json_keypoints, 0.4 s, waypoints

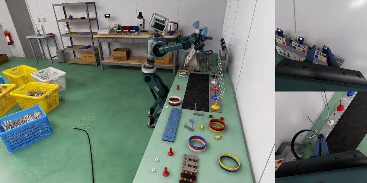R 541 -209 266, 49 -49 -72, -83 -51 -22, 4. L 687 86 365, 99 -1 -14, -1 -100 0, 35. Base. Camera -44 -2208 887, -8 88 -47, 100 6 -6
{"right": {"points": [482.1, -150.4, 353.0, 550.8, -202.8, 268.9, 530.9, -214.9, 263.6]}, "left": {"points": [567.7, 86.7, 381.7, 686.4, 58.2, 365.1, 686.8, 113.3, 365.0]}, "base": [0.0, 0.0, 0.000]}

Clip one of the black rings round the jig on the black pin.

{"right": {"points": [509.3, -170.9, 316.3, 575.8, -224.4, 231.3, 559.1, -234.6, 227.0]}, "left": {"points": [567.7, 86.7, 381.8, 686.4, 58.3, 365.3, 686.8, 113.3, 365.2]}, "base": [0.0, 0.1, 0.000]}
